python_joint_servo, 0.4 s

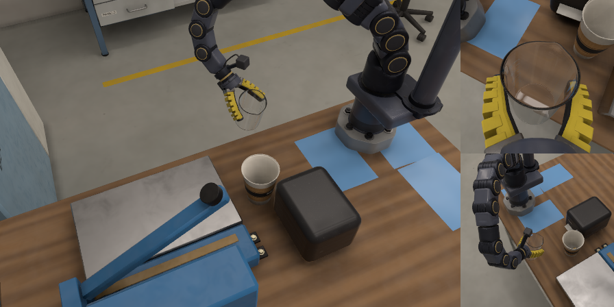R joints 20 19 11 19 7 30 33, 321 -97 898, -37 66 -66, 91 38 -13, 62. Camera 641 561 1597, -24 -59 -77, -92 40 -2
arm.servo_j([0.355, 0.334, 0.199, 0.326, 0.127, 0.529, 0.573])
arm.gripper.move(0.062)

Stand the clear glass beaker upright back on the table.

arm.servo_j([0.329, 0.425, 0.270, 0.270, 0.192, 0.599, 0.335])
arm.gripper.move(0.043)
